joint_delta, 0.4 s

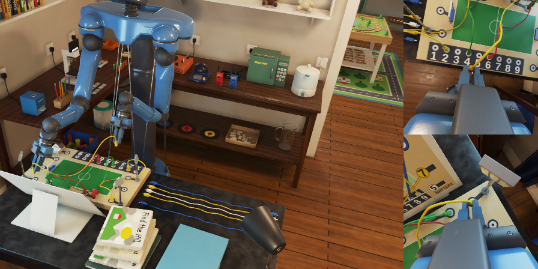R joints -8 35 72 -14 -79 27, 737 -176 94, 49 -17 -85, -33 -94 0, 12. L joints -24 -3 138 -13 -105 17, 446 106 145, 53 0 -85, 0 -100 0, 12. Torso joints 597. Base. Camera 1933 923 1306, -81 -20 -55, -29 95 8

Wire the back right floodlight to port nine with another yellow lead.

R502498476500529502488 L500500500500500500488 B500500500
